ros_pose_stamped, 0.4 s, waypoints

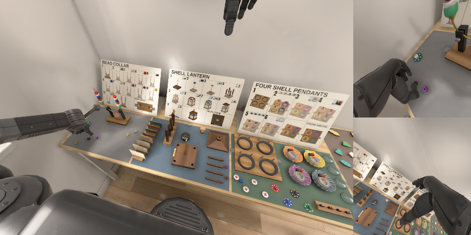R 437 0 579, 0 0 -100, 100 0 0, 96, tips 15 -12 123, 21 106 124, 4 106 125, -13 107 122, -28 104 102. L 335 603 55, 0 -1 -100, -31 -95 1, 13, tips 18 -27 107, 17 -66 108, 6 -43 74, -10 -40 66, -22 -39 59. Base. Head 15 49. Camera 71 23 657, 63 17 -76, 25 -97 0
right_pose: {position: {x: 0.4368, y: -0.0003, z: 0.5788}, orientation: {x: 0.707, y: 0.707, z: -0.002, w: 0.000}}
right_gripper: {position: 0.0960}
right_thumb: {thumb_x: 0.0150, thumb_y: -0.0121, thumb_z: 0.1231}
right_index: {index_x: 0.0211, index_y: 0.1057, index_z: 0.1242}
right_middle: {middle_x: 0.0040, middle_y: 0.1063, middle_z: 0.1253}
right_ring: {ring_x: -0.0125, ring_y: 0.1067, ring_z: 0.1216}
right_little: {little_x: -0.0281, little_y: 0.1044, little_z: 0.1022}
left_pose: {position: {x: 0.3346, y: 0.6029, z: 0.0551}, orientation: {x: 0.988, y: -0.157, z: 0.000, w: 0.004}}
left_gripper: {position: 0.0126}
left_thumb: {thumb_x: 0.0178, thumb_y: -0.0271, thumb_z: 0.1068}
left_index: {index_x: 0.0173, index_y: -0.0663, index_z: 0.1079}
left_middle: {middle_x: 0.0065, middle_y: -0.0431, middle_z: 0.0740}
left_ring: {ring_x: -0.0098, ring_y: -0.0402, ring_z: 0.0657}
left_little: {little_x: -0.0217, little_y: -0.0390, little_z: 0.0593}
base: {forward: 0.0000, left: 0.0000, turn_left: 0.000}
head: {pan: 0.258, tilt: 0.856}

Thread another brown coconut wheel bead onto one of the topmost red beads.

right_pose: {position: {x: 0.4366, y: -0.0004, z: 0.5788}, orientation: {x: 0.707, y: 0.707, z: -0.002, w: 0.000}}
right_thumb: {thumb_x: 0.0149, thumb_y: -0.0120, thumb_z: 0.1231}
left_pose: {position: {x: 0.3175, y: 0.6189, z: 0.0137}, orientation: {x: 0.994, y: -0.113, z: -0.001, w: 0.003}}
left_gripper: {position: 0.0125}
left_thumb: {thumb_x: 0.0177, thumb_y: -0.0272, thumb_z: 0.1068}
left_index: {index_x: 0.0169, index_y: -0.0663, index_z: 0.1078}
left_middle: {middle_x: 0.0065, middle_y: -0.0432, middle_z: 0.0741}
left_ring: {ring_x: -0.0099, ring_y: -0.0402, ring_z: 0.0652}
left_little: {little_x: -0.0212, little_y: -0.0390, little_z: 0.0586}
base: {forward: 0.0000, left: -0.0002, turn_left: 0.000}
head: {pan: 0.257, tilt: 0.855}
